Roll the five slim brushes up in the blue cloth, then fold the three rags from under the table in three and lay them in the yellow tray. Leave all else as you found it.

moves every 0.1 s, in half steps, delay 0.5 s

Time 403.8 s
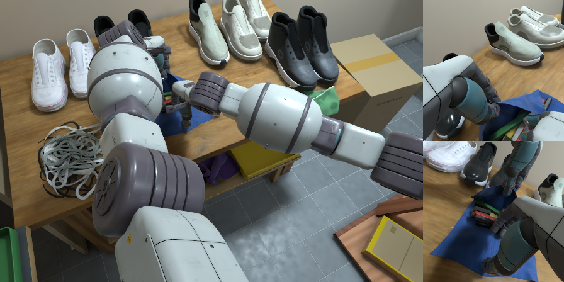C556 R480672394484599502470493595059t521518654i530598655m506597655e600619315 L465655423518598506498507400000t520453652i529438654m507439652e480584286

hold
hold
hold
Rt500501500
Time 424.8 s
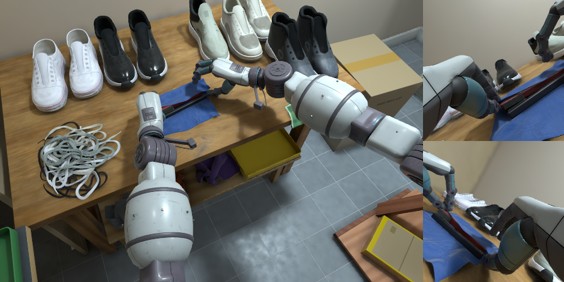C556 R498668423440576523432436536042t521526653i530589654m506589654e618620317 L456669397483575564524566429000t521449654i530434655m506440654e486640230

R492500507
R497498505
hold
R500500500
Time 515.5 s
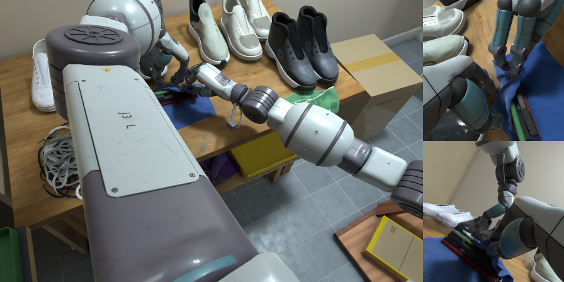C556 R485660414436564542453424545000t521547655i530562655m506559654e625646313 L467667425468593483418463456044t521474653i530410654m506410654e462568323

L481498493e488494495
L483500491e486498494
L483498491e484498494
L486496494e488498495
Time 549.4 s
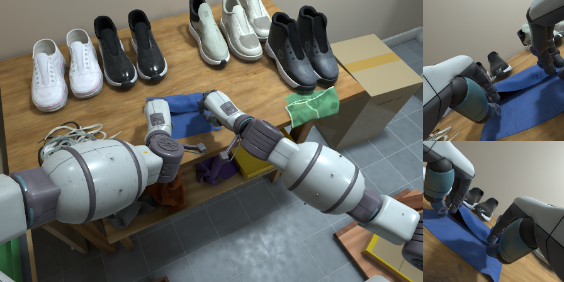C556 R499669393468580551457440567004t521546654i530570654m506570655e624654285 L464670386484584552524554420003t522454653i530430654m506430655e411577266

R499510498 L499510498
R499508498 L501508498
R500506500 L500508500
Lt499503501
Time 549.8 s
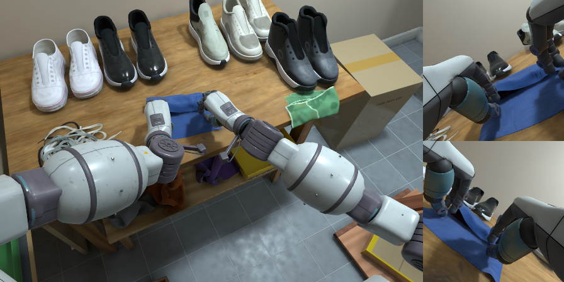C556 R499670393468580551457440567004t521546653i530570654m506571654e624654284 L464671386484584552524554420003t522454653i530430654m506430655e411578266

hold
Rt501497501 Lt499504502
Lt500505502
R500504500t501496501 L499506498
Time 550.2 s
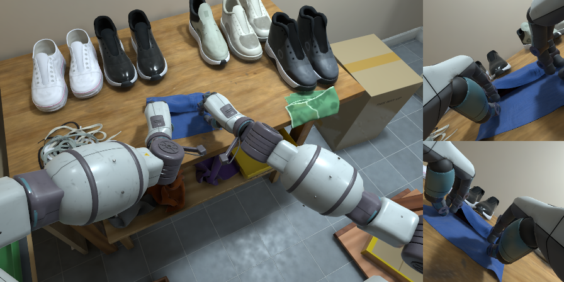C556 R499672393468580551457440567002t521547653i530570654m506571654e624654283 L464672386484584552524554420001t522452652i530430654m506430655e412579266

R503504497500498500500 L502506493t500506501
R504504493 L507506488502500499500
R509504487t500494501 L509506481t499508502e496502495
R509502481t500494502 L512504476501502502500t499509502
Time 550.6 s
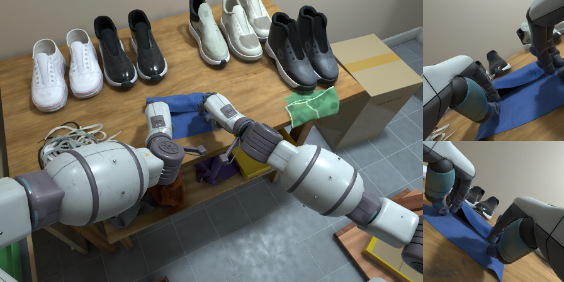C556 R499672393467580551457440567002t521548653i530570654m506571654e624654283 L464672386484584552524554420001t521451653i530430654m506430655e412579266

R511504480t500494502 L512504476501502502500t499510503
R509502483500498500500t500493502 L512504476t499511503
R509504483 L510506476502502499500
R509504483500498500500t499493502 L512506476t500511502
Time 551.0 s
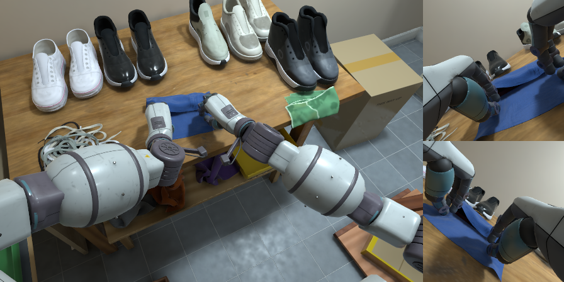C556 R500672393467580551456440567001t522548652i530570654m506571654e625654283 L464673385484584553524555420000t522451652i530430654m506430655e412580265

R511504482t499493502e517498487 L511506474500502500500t500511502e497502490
R511504482t499492502e517498487 L513506473t500512502e498502492
R509504483502498501500e514498485 L513506475501502502500e499504490
R509506483 L513508475e498506488
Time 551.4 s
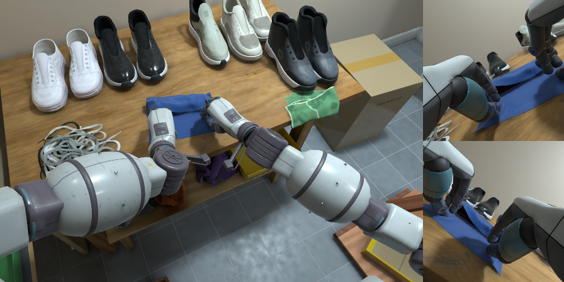C556 R502672389466580551456439566002t522548653i530570654m506571654e627655280 L466672380484583554523556420001t521451653i530430654m506430655e411580263

R511506482t499492501 L511508474502502499500t500511503e498506488
R511506482 L511506474
R509504483 L511508474t499512503
R509504483500498500500 L512508476501502502500
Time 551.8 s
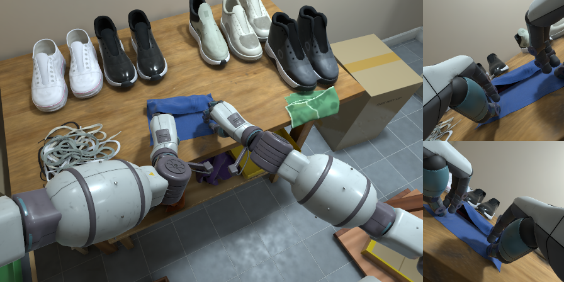C556 R504672384466579551456439566003t522547653i530570654m506571654e631654276 L469672374485582555522557421003t521453653i530430654m506430655e410581260

R511506482t499492502 L512508476
R511506482 L513508473t499513502
R509504483500498500500 L513508473500502500500e498504492
R509506483 L511508474e498502492
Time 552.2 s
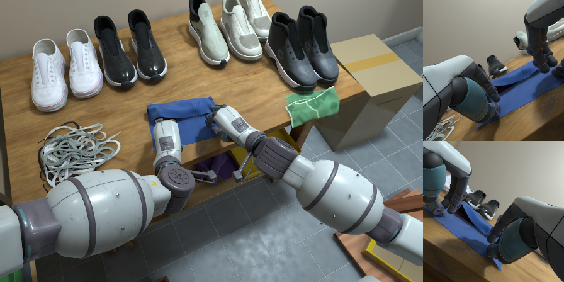C556 R506672381465578551456438565003t522547653i530570654m506571654e633654274 L471672370485581556521558422002t522453653i530430654m506430655e409581258

R509506483 L512506476500502500500t500514503e499504490
R510504484 L510506476e501506489
R509506487 L507508481500500500500e500506492
R506506492500498500500t500492502 L506508486500500500500e501506496
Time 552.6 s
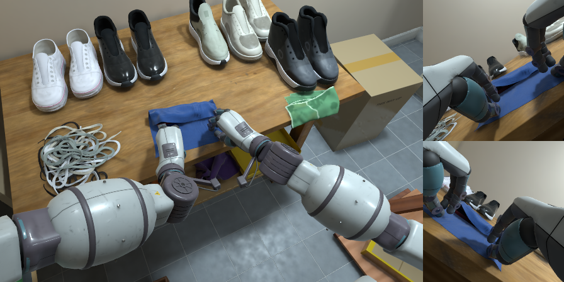C556 R508672377464578551455437564004t521546653i530570654m506571654e637654270 L474672365485581557520559422002t521453653i530430654m506430655e409583255

hold
hold
hold
hold
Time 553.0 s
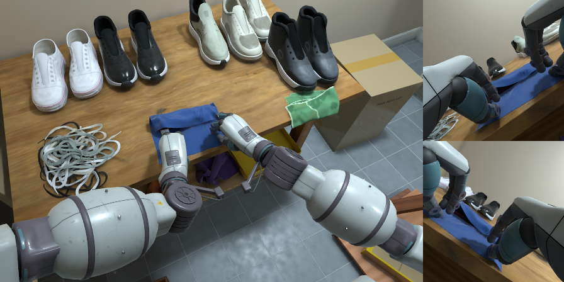C556 R509672374463578551455437563004t521546653i530570654m506571654e638653267 L476672361486580558519560422004t521454653i530430654m506430655e409583253

R500500500498500499500 L500502500498502499500
R499494502497500497500t501492502 L499494502493502498500
R495490510492502494500 L493490512489500497500
R493488517489502491500 L488492522484500496500t499508502
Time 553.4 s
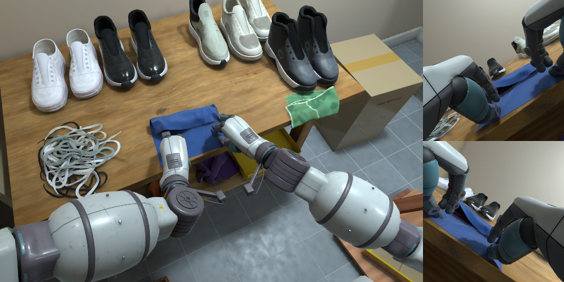C556 R510672373463578551455437563004t521546653i530570654m506571654e639653267 L476672359485580559519561423004t521455653i530430654m506430655e408583253

R490492522486500489500t500499500 L483496528484500496500t499503501e494468521
R488498524484498490500t500505499 L482500530484500496500t499499500
R491502517487498491500t500507498 L487502525487500498500t499495499
R493500512492500494500e496492541 L493500517491500498500t500494499
R497500505e499496523 L498498507496500499500t500492498
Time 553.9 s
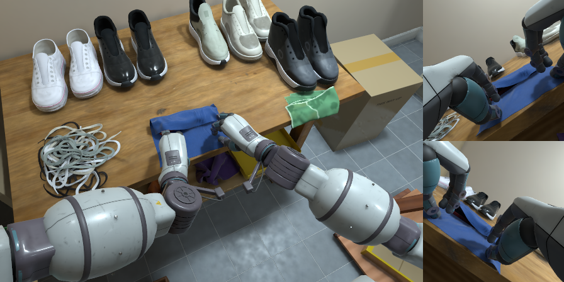C556 R509670374465581548453441566010t522539655i530570654m506571654e639653274 L476670361487583554520556420013t522463655i530430654m506430655e407580253

R500498500498500499500e500498508
Lt500496499
hold
L500504500
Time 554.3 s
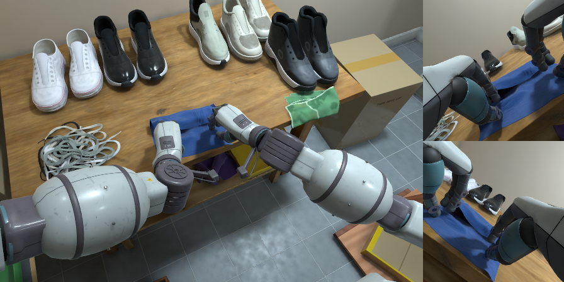C556 R507670378471587540449450570006t522544654i530570654m506571654e639652285 L473670366489588545521547414011t521462655i530430654m506430655e407575257

R500504500 L500506500
R500506500 L500506500
R500508500 L500508500
R500510500 L500510500
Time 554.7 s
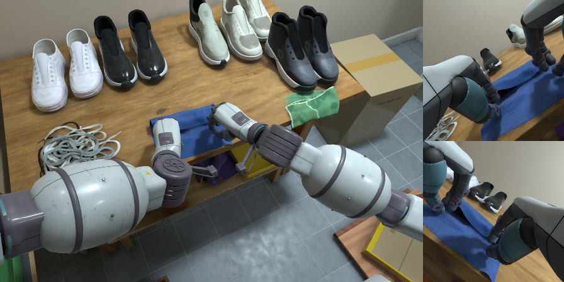C556 R507669378471588539449452571004t522545653i530570654m506571654e639651286 L473670366489589545521546414005t521455654i530430654m506430655e407574258

R500510500 L499510498
R500510500 L499510498
R500508500 L500510500
R500508500 Lt500501500
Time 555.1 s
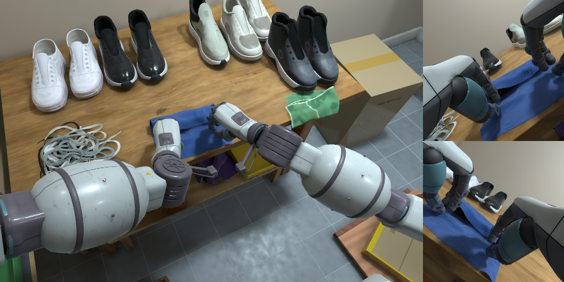C556 R507670378472588539449452571004t522545653i530570654m506571654e639651286 L473671366489589544521546414004t521455654i530430654m506430655e407575258

hold
Lt501503500
Rt499498501
Lt501504501
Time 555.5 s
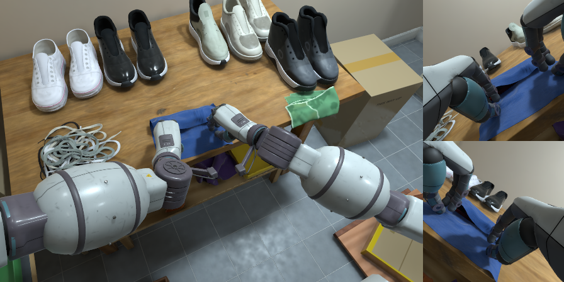C556 R507672378471588539449452571004t522546653i530570654m506571654e638652286 L473672366489589545521546414003t521453653i530430654m506430655e407576258

Rt499497501 L498506501t501504502
R502504499 L499506498t501505502
R503504497t499496501 L503506495
R504504493 L505506490t501506502
R505504490t499495501 L508506485t501508502e499500498
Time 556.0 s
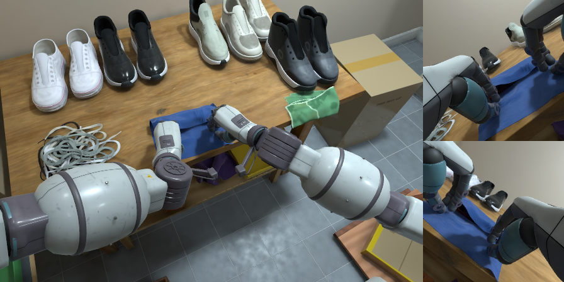C556 R507672378471588539449452571002t521548653i530570654m506571654e638652285 L473673366489589544521546414002t521452652i530430654m506430655e407576258

R507504488t500494502 L509506481
R507504488 L509506483t500510502
R507504488t500493502 L509506481
R505504488 L509506483t499510503
R505504488t500492502 L509506483t499510503
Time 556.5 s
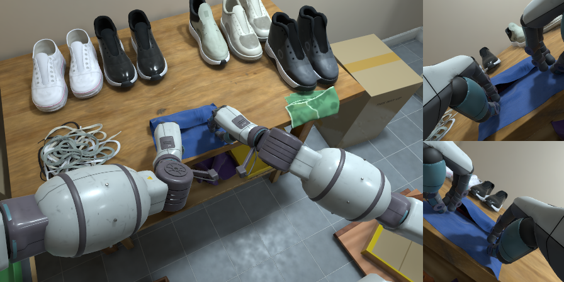C556 R508672377471588539449452571002t521548653i530570654m506571654e639652284 L473673365489589545521546414000t522450652i530430654m506430655e407577257

R507504488t500492502 L509506483t499511503
R507504488t500492502 L509506481
R507506488t500492501 L509508483t499512502e499500498
R505506490t500491501 L506508486t499512502
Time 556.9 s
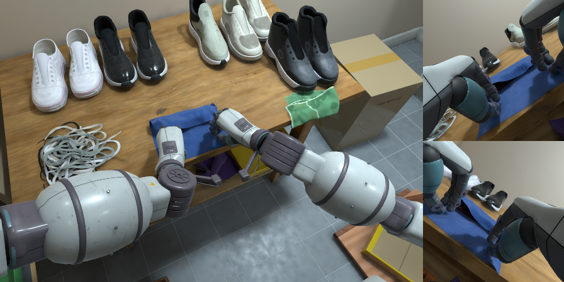C556 R509672374471587539449452571002t521548653i530570654m506571654e640652282 L475673361489589545521546414001t522452652i530430654m506430655e407577256

R504504493t500491502 L505508490t499513502
L502508493498500499500
Rt500491502 Lt499513503
hold
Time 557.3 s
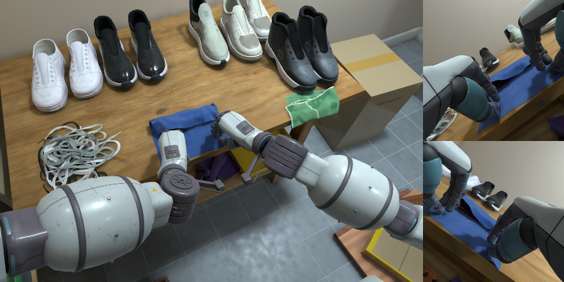C556 R510672372471587539449451571002t521547653i530570654m506571654e642651279 L477672358489589545521546414001t522452653i530430654m506430655e407578254

Lt499513503
Rt499492502
R499504498500500500500t499489502i500503500m500503500 Lt499516503i500497500m500497500
R498500501504500501500t499484502i500506500m500506500 L499500498504500501500t499520503i500494500m500494500
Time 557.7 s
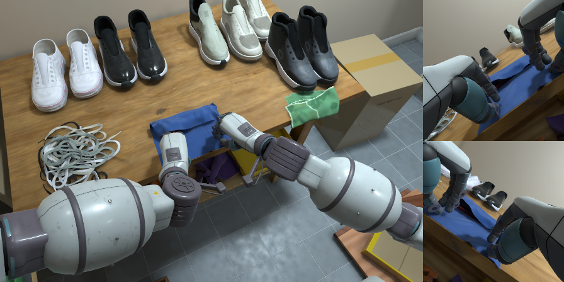C556 R511672371471587539449451571004t522546653i530570654m506571654e642651279 L477672357489589545521546414002t521453652i530430654m506430655e407578254

R499492502507500504500t499480501i500509500m500509500 L499492498509500503500t499526502i500491500m500491500
R499488502508500506500t500476500i500511500m500510500 L498490501511500503500t500528501i500489500m500490500
R499488502509500508500t500476499i500511500m500511500 L497490503511500503500t500528499i500489500m500489500
R497492505511500507500t500479499i500510500m500510500e500504485 L497494503511500503500t500525498i500490500m500490500
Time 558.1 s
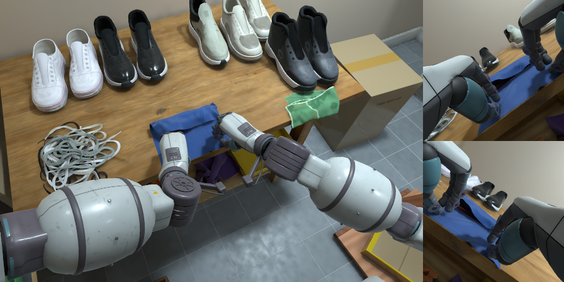C556 R511672371471587539449451571004t522546653i530570654m506571654e642651279 L477672357489589545521546414003t521453653i530430654m506430655e407577254

R498496507510500505500t500485499e497504484 L497498503512500505500t500519498m500493500e502510499
R497500509508500506500t500491500 L495502504512500505500t499513499
R495496512509502508500t500502500 L493502506512500505500t499509500
R495500510511502507500t499509501 L491506505511498503500t498503501
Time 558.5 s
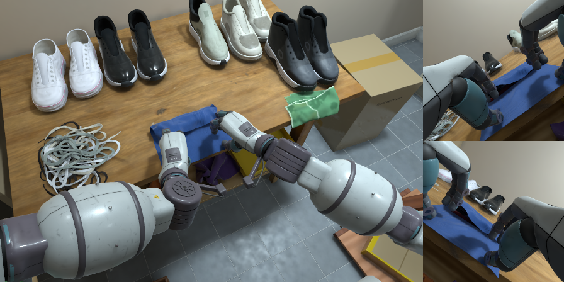C556 R510669372468584543451446569033t521528653i530581654m506581654e642652276 L477670357488586550521552417032t521472654i530419654m506419655e407579252

R493502512511500507500t499514501 L490506507513498502500t498499501
R493502517511500507500t499518501 L490506509514500504500t498496501
R492504521513502509500t499522500 L491506511514500506500t498495501
R490506524515502508500t500527499 L491504511514500504500t498493501
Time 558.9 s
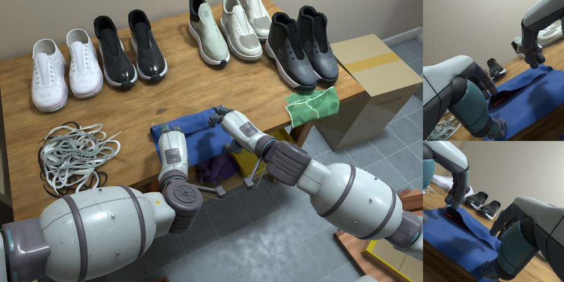C556 R510667373465580549454440565060t522509652i530589654m506589654e641653273 L476667359486581557519559422055t523487652i530411654m506411655e407580252

R489508526516500510500t500533498 L490502509511498503500t499493500e506510507
R489508533518500511500t501537497 L491500511511498503500t500493500e506508507
R488508535518500511500t502542496 L493504512511500503500t501494499e507510504
R486508538517500509500t502546495 L495506510507500502500
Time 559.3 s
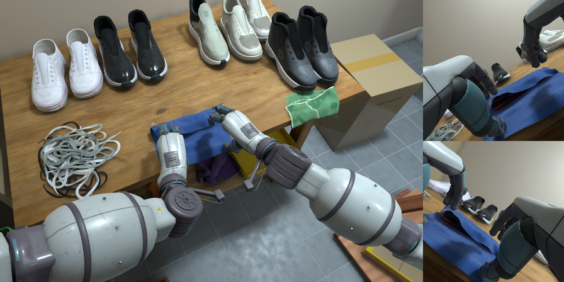C556 R509666373462576553457435562063t521505653i530589654m506590654e639653269 L475667360484575564518566427053t521484653i530411654m506411655e408583251

Rt503550493
Rt503554492
Rt505555491
Rt505556489
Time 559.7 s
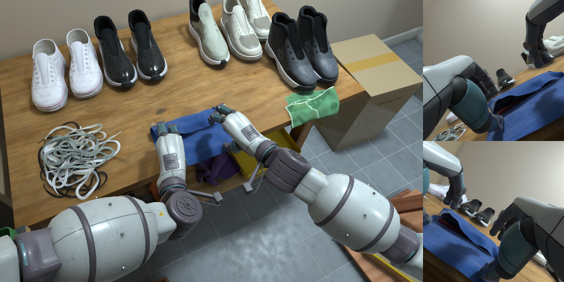C556 R509665373460573556459431560065t520504653i530589654m506590654e636654263 L473666362481568571517574435044t521475654i530411654m506411655e409586251

Rt506556488
Rt506557487 L495510506
L494512508
Rt506556487 L493514511
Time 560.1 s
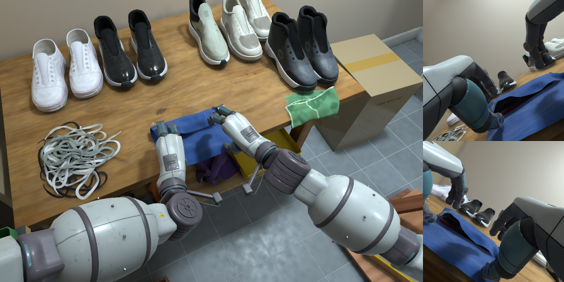C556 R509665373461573556458432560063t519506654i530589654m506590654e636654263 L473666362481567572517575436042t521473653i530411654m506411655e409586252

L493512511
hold
hold
hold
R485506546 L497512505
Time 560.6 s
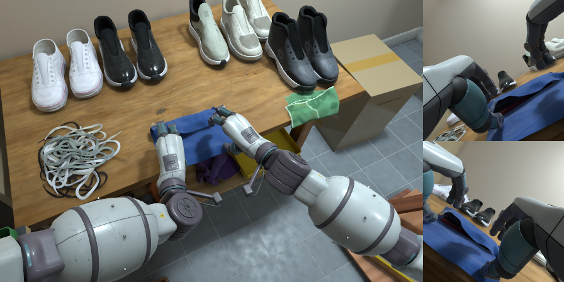C556 R509666372461573556458432560061t519508653i530589654m506590654e636654262 L473666362481567572517575436042t521473653i530411654m506411655e410586252

R485510546 L497516505
R485514548 L495520506
R486518550 L495518506
L495514506
R489516555t510553487
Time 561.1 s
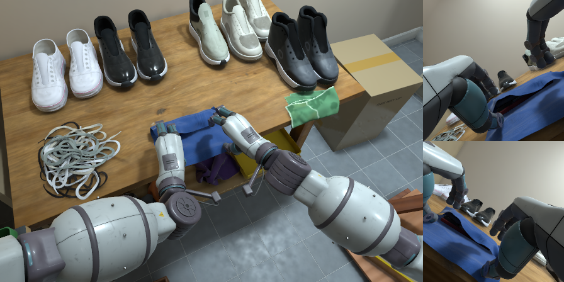C556 R509666372461573556458432560060t518509653i530589654m506590654e636654262 L473666363481567572517575436042t521473653i530411654m506411655e410587252

R490514557514504511500t511552488 L494510508
Rt512552488
Rt513551488 Lt500502501
hold
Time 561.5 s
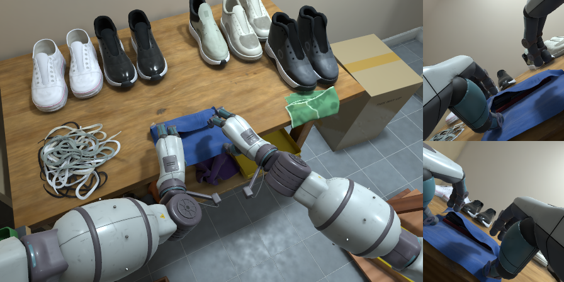C556 R509667371460572556458431559058t514511653i530589654m506590654e636654261 L473669362481567572517575436041t521473653i530411654m506411655e410588252

R489514555t514551488 L495508506t501503501
R493514546 L499508496
R498514536t514551488e447508443 L504508486t501504501e499502496
R500510527 L509508481e499504496
R498506521t512545489 L509508481t500505500e500504494
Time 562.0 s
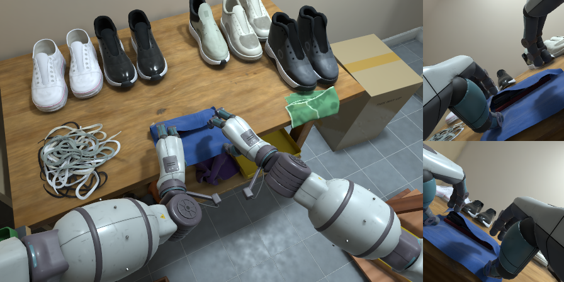C556 R509667371460572556458431559057t515512653i530589654m506590654e636654261 L473669362481567572517575435040t521472653i530411654m506411655e410588252

R490498522 L505508488t499506500
Rt509536490 Lt499507500
Rt508535491 Lt499507501
Lt499508501
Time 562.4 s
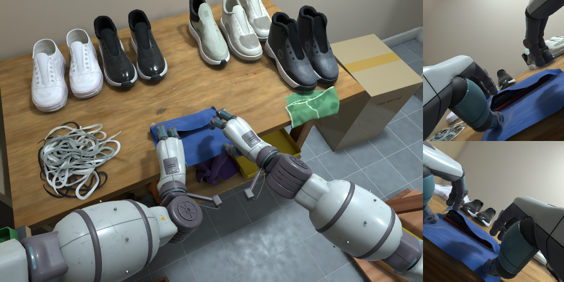C556 R511668370461573557458431560049t519519653i530589654m506590654e637654258 L474669360481567572517575435039t522471653i530411654m506411655e410588251

Rt508534492 Lt499508501
Rt507534492 Lt499508501
Rt507533493 Lt499509501
hold
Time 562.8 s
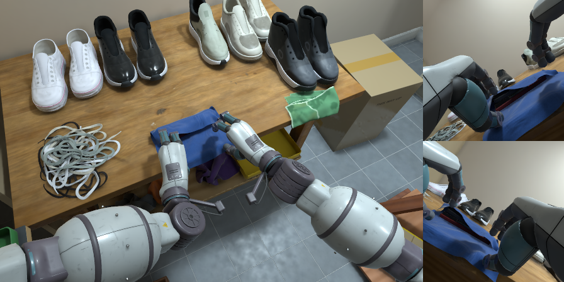C556 R512669370460571558460430558045t522524653i530589654m506590654e636654254 L475669358481567572517575436039t522471653i530411654m506411655e410588250

Rt507533493
Rt507532493e475506495 Lt499510501
Rt506532493e489504512
Re496502520 Lt499511501
Re497502524 L499508502
Re498502521 L499508502t499511501
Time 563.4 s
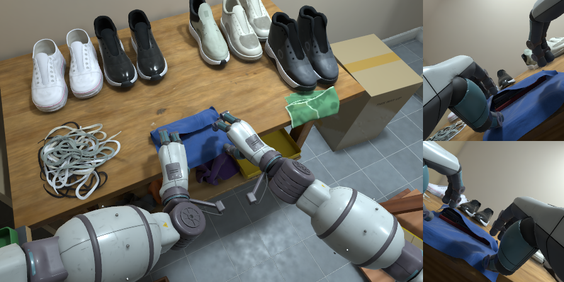C556 R512668370460570559460429558046t522523653i530589654m506590654e635654253 L475669358481567572517575436040t522471653i530411654m506411655e410588250

R487498520e490502503 L499502502
R491496513e484504482 L498496501
R495494506 L500494492500500500500t499510501
R501490498 L504496480502500501500
